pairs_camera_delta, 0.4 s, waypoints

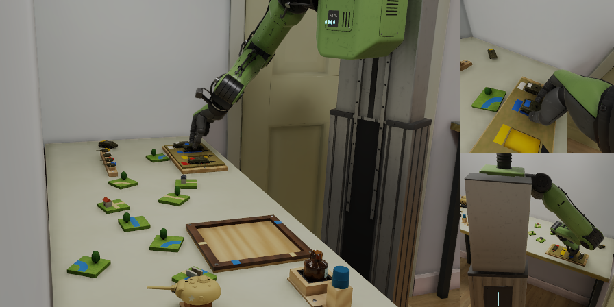R -112 -32 1666, -32 93 16, -31 -27 91, 12, tips 15 28 124, 15 64 125, 6 45 63, -10 43 55. Base. Camera 463, 3 -96 -27

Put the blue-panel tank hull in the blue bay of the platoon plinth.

position x=+0 y=+7 z=+1 rotation rx=-0.3 ry=+0.1 rz=-0.2 grip=-12 thumb thumb_x=+1 thumb_y=+10 thumb_z=-2 index index_x=+2 index_y=-9 index_z=-2 middle middle_x=+0 middle_y=+0 middle_z=+0 ring ring_x=+0 ring_y=-1 ring_z=+0 | base forward=+0 left=+0 turn_left=+0.0
